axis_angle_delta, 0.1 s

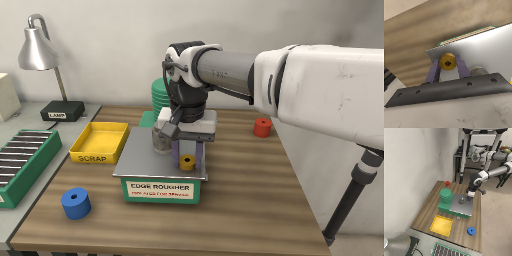R 646 -17 115, 0 0 -100, 100 -10 0, 36. Base. Camera 636 405 480, 0 -84 -55, -100 -1 2

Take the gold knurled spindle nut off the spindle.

position: 0.0 0.0 0.0; rotation: 0.29 -0.93 -0.20 0.1; gripper: 5.5
base: 0.0 0.0 0.0
